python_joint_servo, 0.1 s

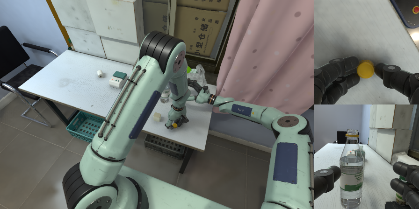R joints 16 83 28 68 45 55 -67, 745 123 144, 21 98 -5, 98 -21 0, 84, tips 0 -54 177, 15 53 178, -15 52 178. L joints -29 57 -25 108 -4 26 -26, 548 100 22, 0 0 -100, -85 53 0, 24, tips 0 24 177, 15 -22 178, -15 -23 178. Torso joints 523. Camera 40 26 853, 58 22 -78, 35 -94 0
right.servo_j([0.276, 1.441, 0.493, 1.190, 0.784, 0.967, -1.170])
right.gripper.move(0.084)
right.move_thumb(0.000, -0.054, 0.177)
right.move_index(0.015, 0.053, 0.178)
right.move_middle(-0.015, 0.052, 0.178)
left.servo_j([-0.515, 1.000, -0.429, 1.880, -0.074, 0.461, -0.462])
left.gripper.move(0.024)
left.move_thumb(0.000, 0.024, 0.177)
left.move_index(0.015, -0.022, 0.178)
left.move_middle(-0.015, -0.023, 0.178)
torso.move(0.523)

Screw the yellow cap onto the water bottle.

left.servo_j([-0.512, 1.004, -0.427, 1.880, -0.072, 0.456, -0.462])
left.gripper.move(0.005)
left.move_thumb(0.000, -0.001, 0.166)
left.move_index(0.015, -0.005, 0.171)
left.move_middle(-0.015, -0.004, 0.171)
